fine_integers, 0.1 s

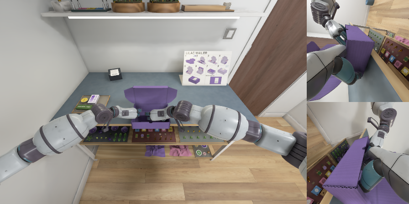R 659 -16 845, 59 8 -80, -5 100 7, 56, tips 21 20 154, 30 96 155, 6 97 155. L 697 137 849, 74 -9 -67, 6 100 -7, 4, tips 23 -49 151, 30 -73 153, 6 -74 153. Base. Head 0 45. Camera 190 1 1449, 71 0 -70, 0 -100 0
65922,-1559,84456,-385,25080,1052,5558,2056,2022,15363,2965,9578,15497,622,9660,15453,69669,13654,84872,388,23044,-1114,366,2292,-4920,15103,3013,-7284,15264,650,-7369,15316,0,0,0,16,7842

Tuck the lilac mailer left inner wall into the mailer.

66127,-1915,82183,-489,25270,733,5792,2764,1771,15444,3369,9546,15579,645,9717,15460,69869,13303,83679,-4,22277,-178,54,2440,-7313,14078,2964,-6130,14848,670,-6683,15035,2,-3,-2,-3,7844
